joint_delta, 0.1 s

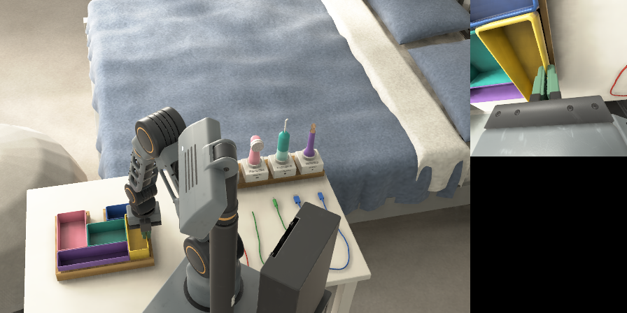R joints 21 32 131 0 17 27, 368 -116 872, 0 0 -100, -74 -67 0, 2. Torso joints 563. Base. Camera -405 783 2334, 34 -63 -70, -87 -49 3

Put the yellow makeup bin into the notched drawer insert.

R500509498501491499498
